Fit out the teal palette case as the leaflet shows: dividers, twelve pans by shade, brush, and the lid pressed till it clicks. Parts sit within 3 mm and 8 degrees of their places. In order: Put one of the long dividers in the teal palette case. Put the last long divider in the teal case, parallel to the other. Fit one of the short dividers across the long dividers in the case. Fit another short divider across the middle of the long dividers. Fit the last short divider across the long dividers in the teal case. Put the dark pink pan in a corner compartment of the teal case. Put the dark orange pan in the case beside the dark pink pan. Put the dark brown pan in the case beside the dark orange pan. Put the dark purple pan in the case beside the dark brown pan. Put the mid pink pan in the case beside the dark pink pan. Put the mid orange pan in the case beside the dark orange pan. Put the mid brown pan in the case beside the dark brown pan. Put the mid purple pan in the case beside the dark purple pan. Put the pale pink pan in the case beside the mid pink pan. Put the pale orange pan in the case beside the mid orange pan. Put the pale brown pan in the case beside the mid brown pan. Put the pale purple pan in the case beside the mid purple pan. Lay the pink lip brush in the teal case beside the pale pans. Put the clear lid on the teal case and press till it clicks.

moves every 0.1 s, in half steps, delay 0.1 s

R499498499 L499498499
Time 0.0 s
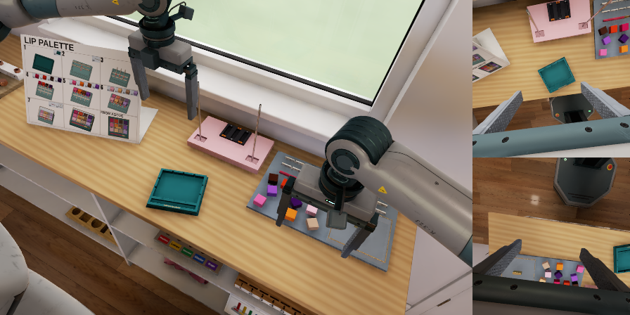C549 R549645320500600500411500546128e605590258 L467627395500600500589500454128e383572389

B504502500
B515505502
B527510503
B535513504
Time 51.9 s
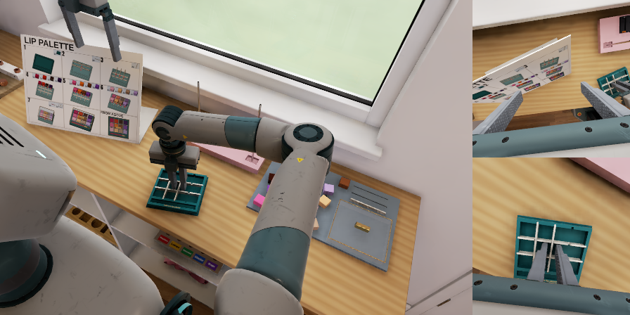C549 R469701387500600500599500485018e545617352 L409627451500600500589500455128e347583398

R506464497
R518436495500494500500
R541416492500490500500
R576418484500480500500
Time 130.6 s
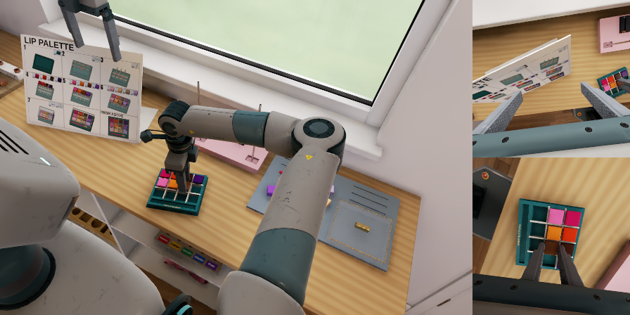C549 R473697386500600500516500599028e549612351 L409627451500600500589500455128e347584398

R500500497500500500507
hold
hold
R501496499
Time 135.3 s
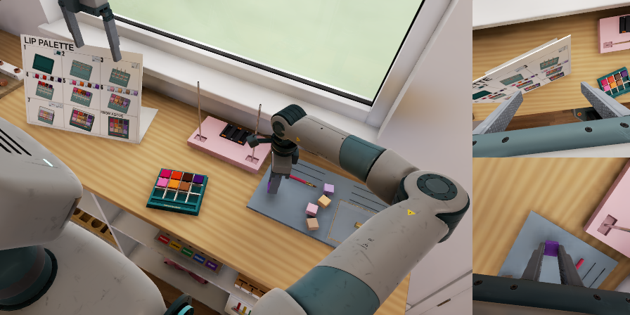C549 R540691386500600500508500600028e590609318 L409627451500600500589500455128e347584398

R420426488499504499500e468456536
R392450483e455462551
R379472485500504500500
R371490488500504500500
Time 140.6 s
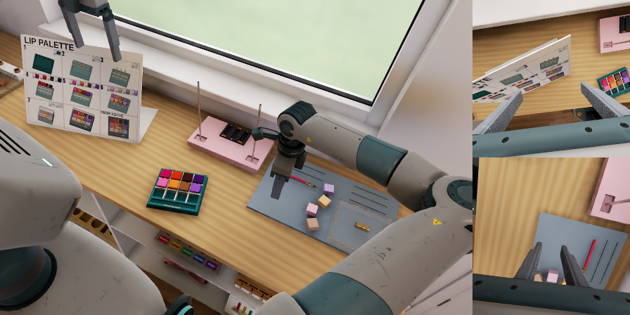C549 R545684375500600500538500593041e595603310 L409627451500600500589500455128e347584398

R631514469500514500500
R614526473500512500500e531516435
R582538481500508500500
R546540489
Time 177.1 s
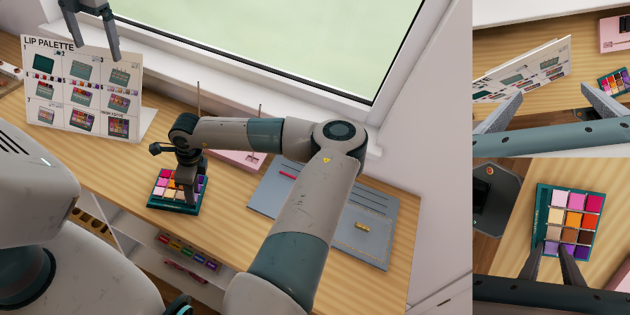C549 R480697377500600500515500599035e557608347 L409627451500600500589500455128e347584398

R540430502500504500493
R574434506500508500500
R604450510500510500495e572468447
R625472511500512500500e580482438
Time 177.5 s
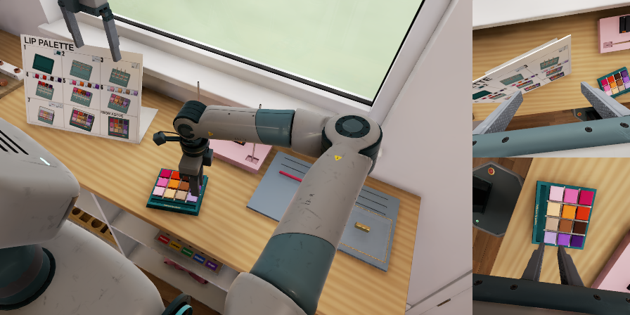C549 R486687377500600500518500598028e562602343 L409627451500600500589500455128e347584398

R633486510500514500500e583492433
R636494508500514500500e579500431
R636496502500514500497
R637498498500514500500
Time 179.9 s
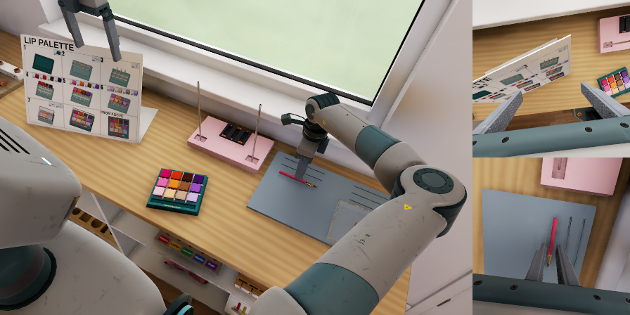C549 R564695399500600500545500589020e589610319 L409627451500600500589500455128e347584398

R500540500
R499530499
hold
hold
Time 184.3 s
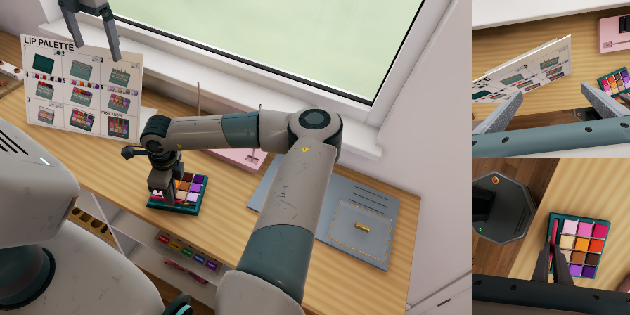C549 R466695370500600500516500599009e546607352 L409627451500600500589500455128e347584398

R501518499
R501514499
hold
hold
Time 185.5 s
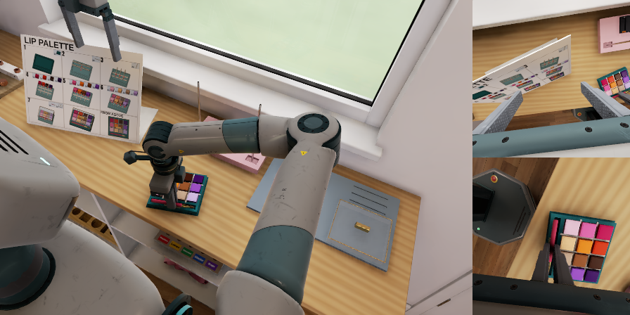C549 R466699370500600500515500599009e546610352 L409627451500600500589500455128e347584398

R501498496500500500504
R501490496
R501476499e497478500
R513454495e513462493
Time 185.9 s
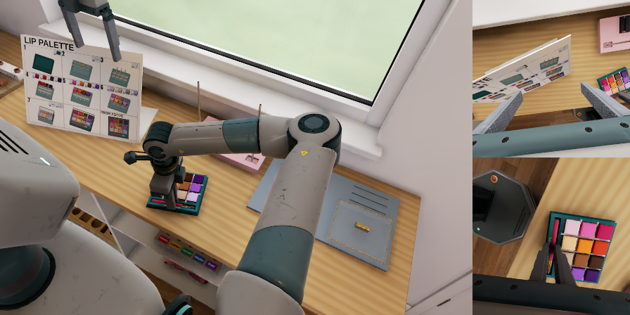C549 R466698370500600500515500599013e547609352 L409627451500600500589500455128e347584398

R534430493500502500500e531452482
R566424488500504500505e564450464
R599434486500506500500
R624454482500508500504
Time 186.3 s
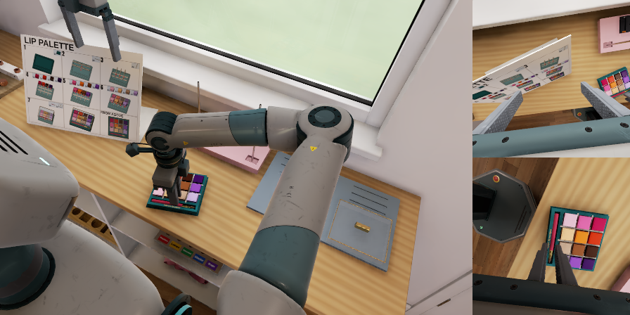C549 R473688369500600500516500599018e555600347 L409627451500600500589500455128e347584398

R638470482500510500500
R642482480499510499504
R644490479499508499500
R644492479499508499500e602496404
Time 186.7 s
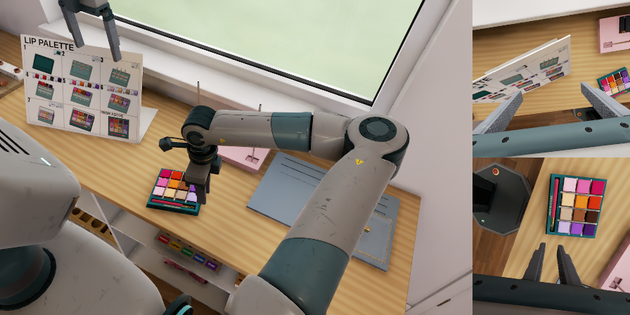C549 R492683367500600500521500598026e570598337 L409627451500600500589500455128e347584398

R644494479500508500500e598498397
R644494479500510500504e589498394
R644494476500510500500
R645494475499510499500
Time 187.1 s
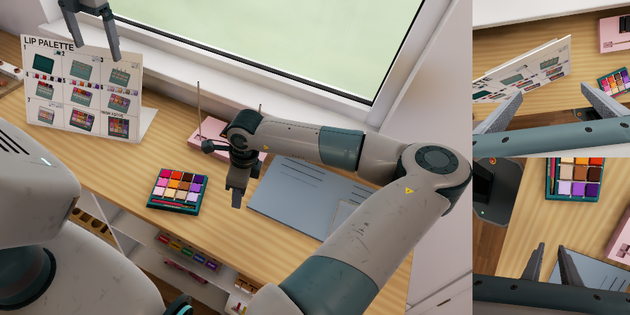C549 R516682364499600500526500597030e587598320 L409627451500600500589500455128e347584398

R644494473500510497500
R644496473500508497500
R642496475501508499500e551502394
R644496476500508500500
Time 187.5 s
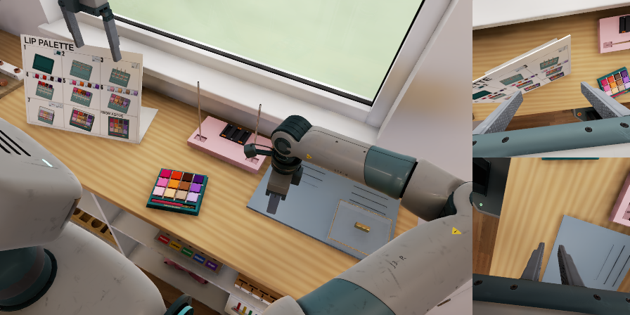C549 R543681360500600500531500595030e602599296 L409627451500600500589500455128e347584398

R644494476500510500500
R644494479499510499500
R645494480500510497500
R644496482500510497500
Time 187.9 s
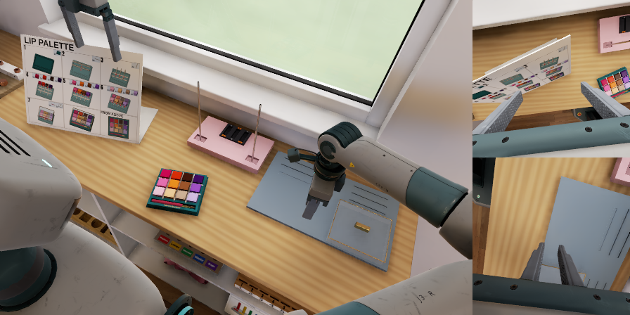C549 R564681357499600500536500593030e606600284 L409627451500600500589500455128e347584398

R641498482501508499500e514508442
R634502484500508500500e510508454
R626510487501508499500e507508463
R602520489500506497500
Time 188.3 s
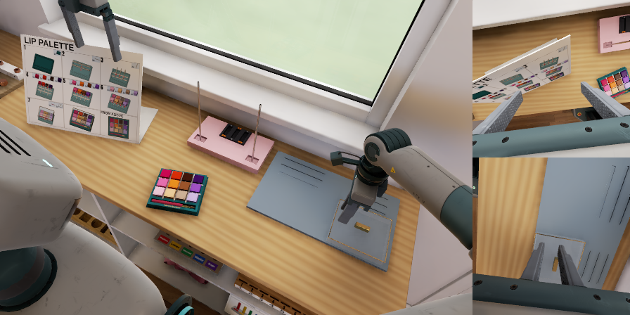C549 R591681355499600500541500591030e610602271 L409627451500600500589500455128e347584398

R569530491500504497500
R538528495
R517518497
hold
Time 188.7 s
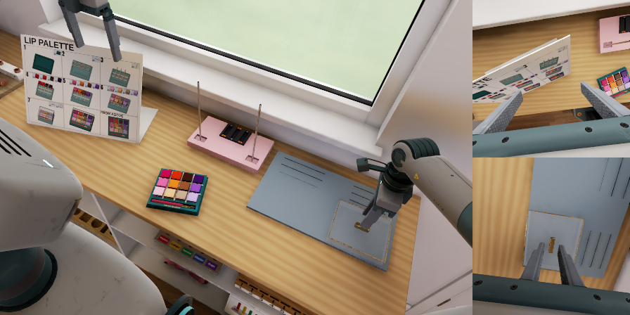C549 R602685354500600500543500590030e610604270 L409627451500600500589500455128e347584398

hold
hold
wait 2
R496498499
hold
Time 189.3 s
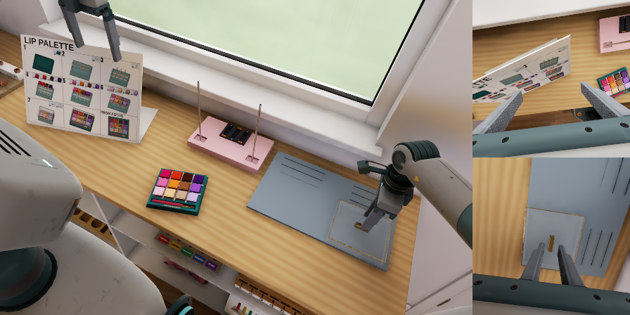C549 R603686354500600500543500590030e610604270 L409627451500600500589500455128e347584398

hold
hold
hold
R499510499
R499522499500502500500
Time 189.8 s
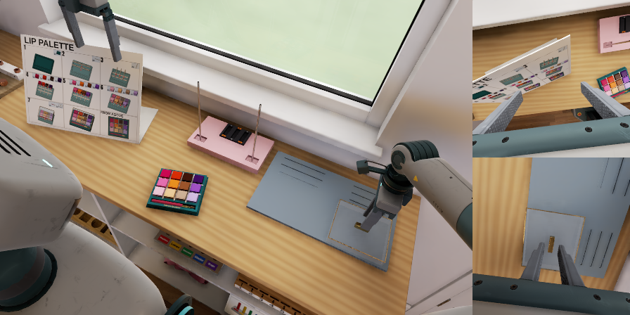C549 R602686354500600500543500590030e610604270 L409627451500600500589500455128e347584398

R499536499
R499540499
R499536499
R499526499
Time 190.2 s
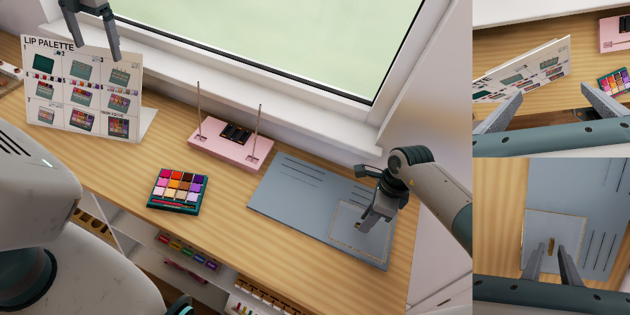C549 R602691354500600500544500590030e610606270 L409627451500600500589500455128e347584398

R499514499
hold
hold
hold
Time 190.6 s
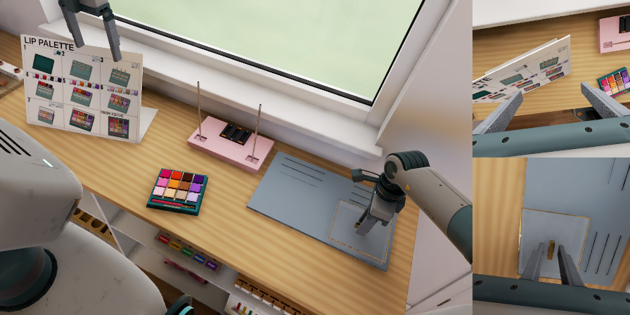C549 R602694354500600500544500590030e610608271 L409627451500600500589500455128e347584398

R500500497500500500470
hold
hold
hold
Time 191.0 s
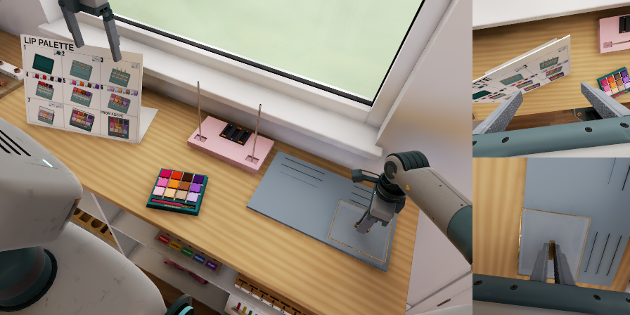C549 R602695354500600500544500590011e610608271 L409627451500600500589500455128e347584398

hold
R499498499
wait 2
R499484499
R497466500
R484436502
R466416507500498500500
R434416512500496500500e494462521
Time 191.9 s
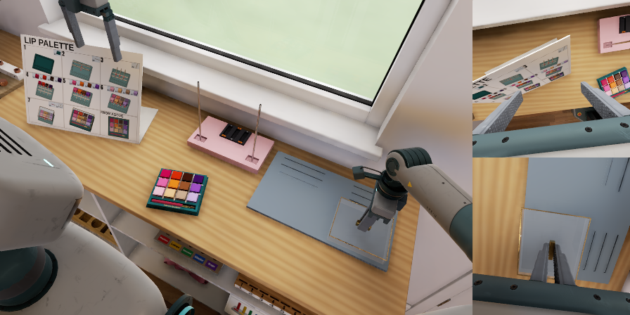C549 R601690354500600500544500590011e610606270 L409627451500600500589500455128e347584398

R404430520500494500500e490460537
R380452525500492500500
R368472526500490500500
R365486526499490501500
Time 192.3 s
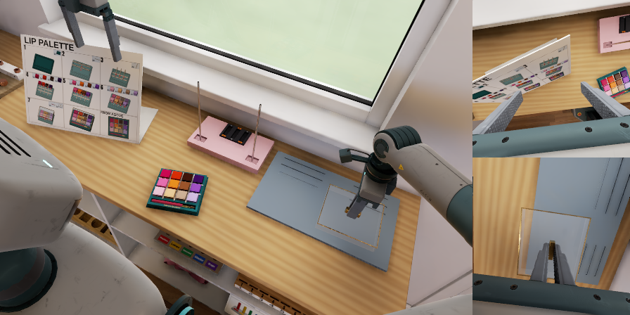C549 R585678357501600500541500591011e608599277 L409627451500600500589500455128e347584398

R364494528499492501500
R364496528500492503500e471488586
R362498529501492501500e464486593
R362498529501490501500e459484596
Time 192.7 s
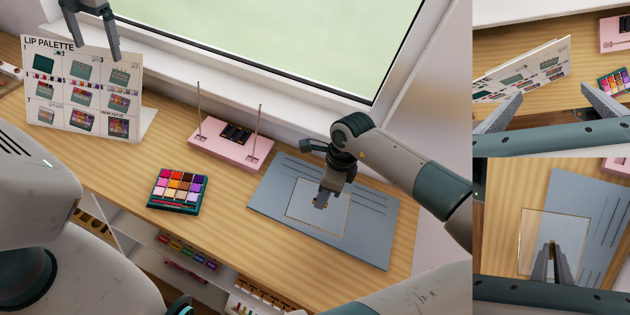C549 R565677362501600500536500593011e605598288 L409627451500600500589500455128e347584398

R364498531500490500500
R365496532500492500500
R365496532500492500500
R364496534501492501500
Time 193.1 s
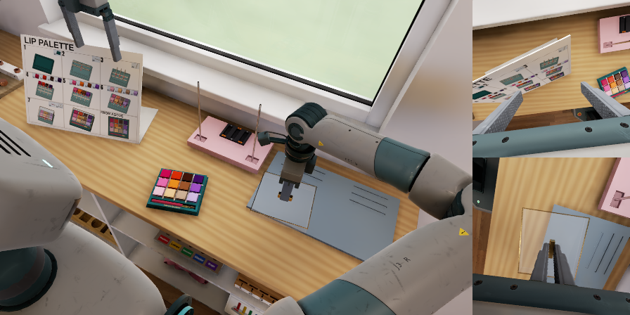C549 R543677367501600500532500595011e597595304 L409627451500600500589500455128e347584398

R364496534501490501500e428498602
R364498534500490503500e422496600
R365498532500490503500e412494599
R365498532501492501500
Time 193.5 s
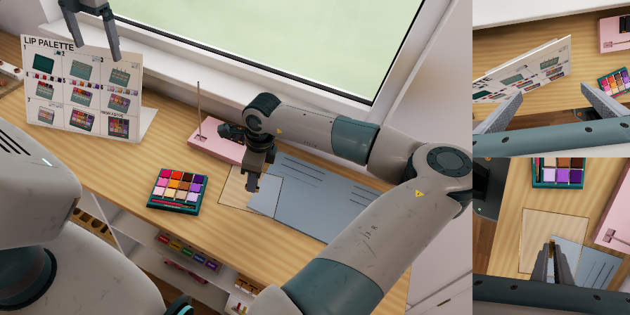C549 R517677374501600500526500597011e582594326 L409627451500600500589500455128e347584398

R364498531501492501500
R364498528501492501500
R365500526501490501500
R369506525501492501500
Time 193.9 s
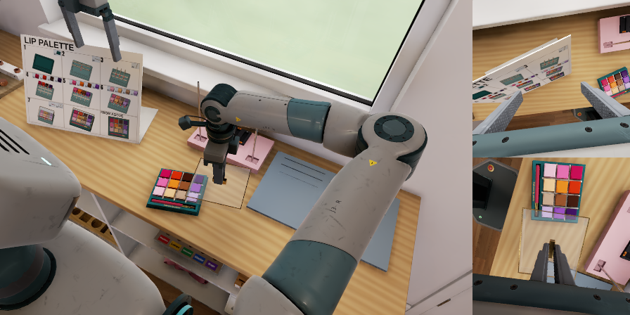C549 R497677379501600500522500598011e569594337 L409627451500600500589500455128e347584398

R376514523501492501500
R392530519501494501500
R411544515501494501500e419530545
R442550509
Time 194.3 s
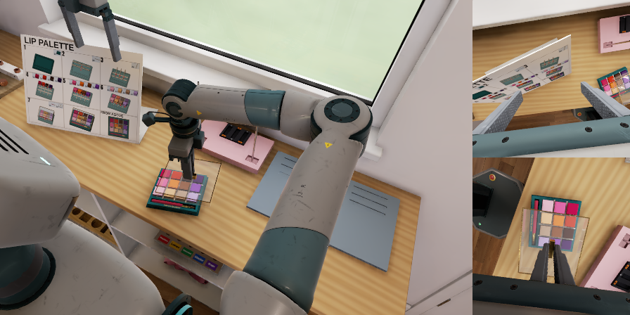C549 R476679383500600500517500598011e552596348 L409627451500600500589500455128e347584398

R470546505
R489530500
hold
hold
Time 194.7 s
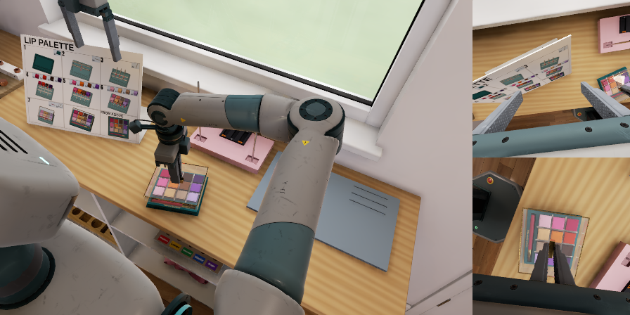C549 R468688384500600500516500599011e545601352 L409627451500600500589500455128e347584398

hold
hold
hold
hold
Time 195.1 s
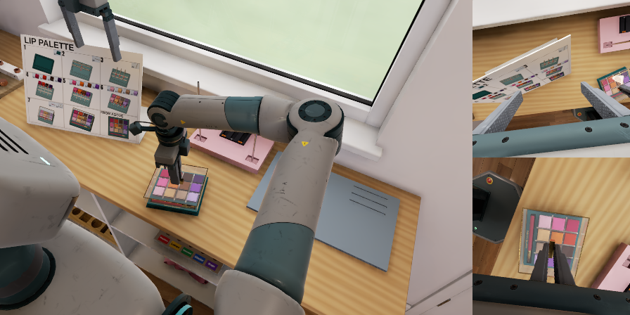C549 R468688384500600500516500599011e545601352 L409627451500600500589500455128e347584398

R504496496
hold
hold
hold
hold
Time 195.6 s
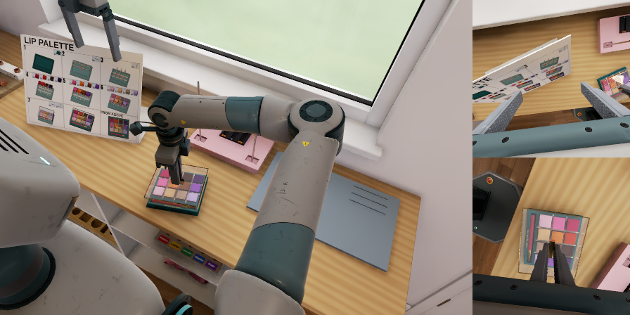C549 R469688384500600500516500599011e545601352 L409627451500600500589500455128e347584398

R501504499
R500510497500498500500
R500514497
R500514497
R500512497
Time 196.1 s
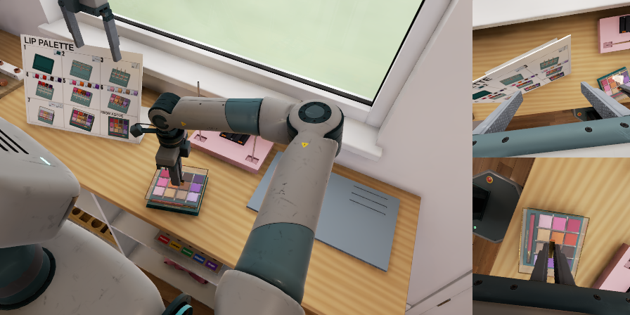C549 R469690384500600500515500599011e545603352 L409627451500600500589500455128e347584398

R500510497
hold
hold
hold
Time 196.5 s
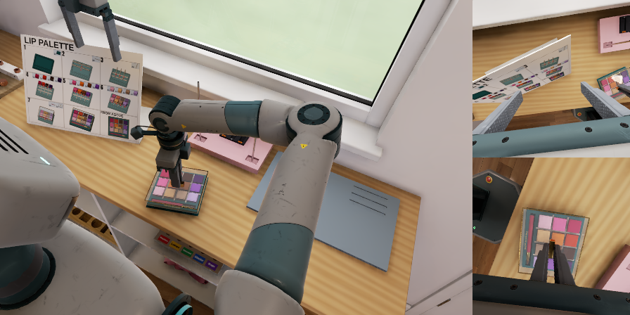C549 R469691384500600500515500599011e545604352 L409627451500600500589500455128e347584398

hold
R501504499
R501510499
R501514499
R501514496
R501514496
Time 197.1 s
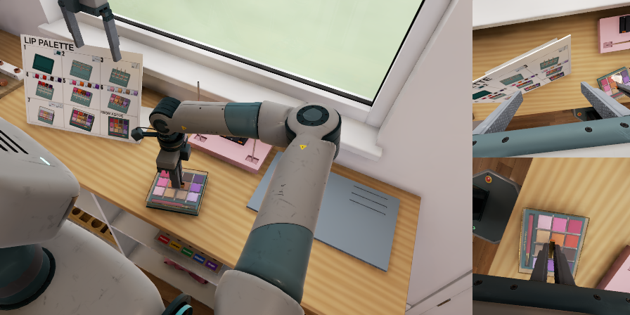C549 R468693384500600500515500599011e545605353 L409627451500600500589500455128e347584398

R503518497500500500500
hold
hold
R503508497
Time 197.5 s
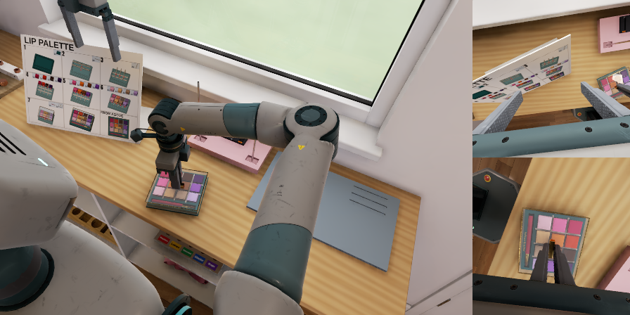C549 R468693384500600500515500599011e544605353 L409627451500600500589500455128e347584398

R503500497
R503494497
R503490497
R503488497
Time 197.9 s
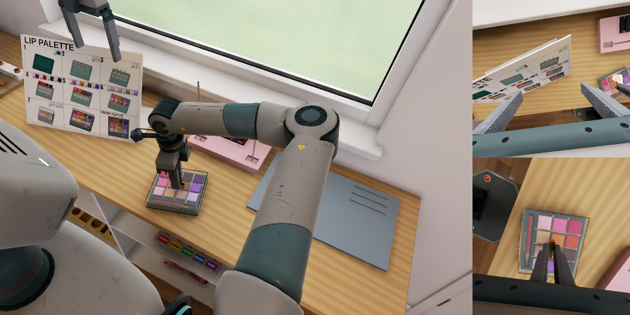C549 R468693384500600500515500599011e544605353 L409627451500600500589500455128e347584398

hold
hold
hold
hold
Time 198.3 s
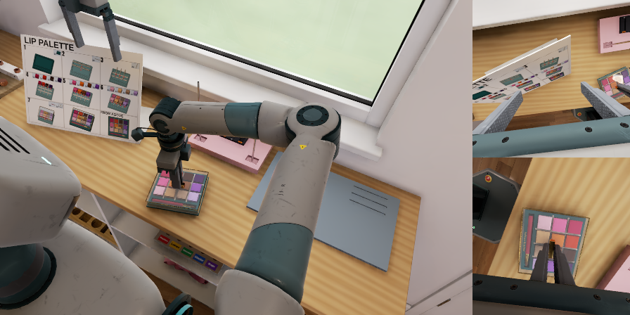C549 R469693384500600500515500599011e545605352 L409627451500600500589500455128e347584398

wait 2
R500498497
R500502497
hold
R501500496500500500519
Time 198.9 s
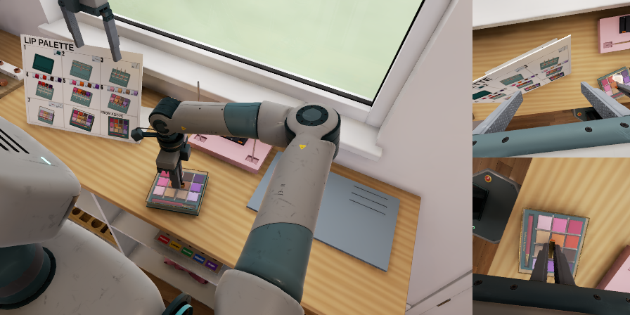C549 R469693384500600500515500599011e545605353 L409627451500600500589500455128e347584398

hold
hold
hold
R501496499
R501484499
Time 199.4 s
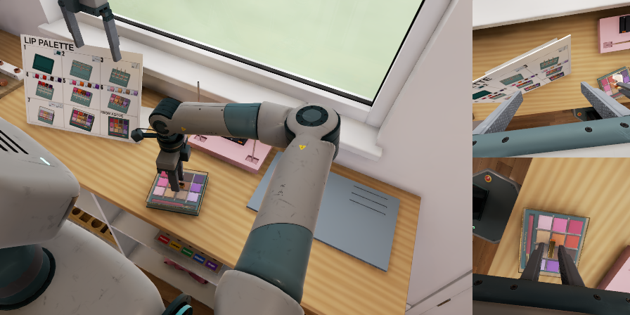C549 R469693384500600500515500599030e545605353 L409627451500600500589500455128e347584398

R501466499
R500440497
R500416497
R500400497
